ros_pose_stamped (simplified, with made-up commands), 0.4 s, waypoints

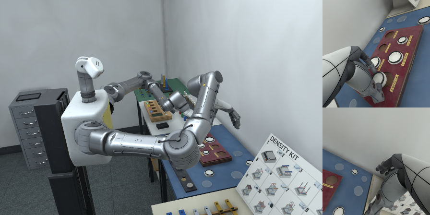R 647 -115 273, 0 0 -100, 100 0 0, 104, tips 9 -10 133, 25 112 135, 7 113 135, -11 113 131. L 581 201 65, 1 -3 -100, -89 46 -3, 17, tips 16 -28 123, 18 -73 124, 7 -48 68, -11 -47 60. Base. Camera 335 -1167 851, 4 91 -40, 100 -7 -6
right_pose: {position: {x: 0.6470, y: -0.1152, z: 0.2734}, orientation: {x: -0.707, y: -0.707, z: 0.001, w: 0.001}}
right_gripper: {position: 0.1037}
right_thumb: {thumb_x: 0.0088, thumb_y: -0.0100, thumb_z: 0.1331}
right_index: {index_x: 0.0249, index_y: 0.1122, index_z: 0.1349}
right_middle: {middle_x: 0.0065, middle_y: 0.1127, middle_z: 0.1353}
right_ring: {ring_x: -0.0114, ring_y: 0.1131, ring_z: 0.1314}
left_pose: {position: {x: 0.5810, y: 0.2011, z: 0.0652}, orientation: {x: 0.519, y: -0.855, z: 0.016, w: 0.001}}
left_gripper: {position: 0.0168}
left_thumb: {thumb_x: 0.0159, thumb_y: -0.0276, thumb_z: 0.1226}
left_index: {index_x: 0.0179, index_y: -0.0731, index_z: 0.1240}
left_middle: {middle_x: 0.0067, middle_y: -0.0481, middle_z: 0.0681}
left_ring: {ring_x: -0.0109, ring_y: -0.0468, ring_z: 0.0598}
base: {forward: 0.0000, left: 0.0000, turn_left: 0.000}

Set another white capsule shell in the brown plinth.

right_pose: {position: {x: 0.6468, y: -0.1150, z: 0.2736}, orientation: {x: -0.707, y: -0.707, z: 0.002, w: 0.001}}
left_pose: {position: {x: 0.5813, y: 0.1997, z: 0.0652}, orientation: {x: 0.519, y: -0.855, z: 0.016, w: 0.001}}
left_gripper: {position: 0.0013}
left_thumb: {thumb_x: 0.0168, thumb_y: -0.0360, thumb_z: 0.1207}
left_index: {index_x: 0.0186, index_y: -0.0641, index_z: 0.1210}
left_middle: {middle_x: 0.0067, middle_y: -0.0476, middle_z: 0.0684}
left_ring: {ring_x: -0.0109, ring_y: -0.0464, ring_z: 0.0602}
base: {forward: -0.0001, left: 0.0000, turn_left: 0.000}
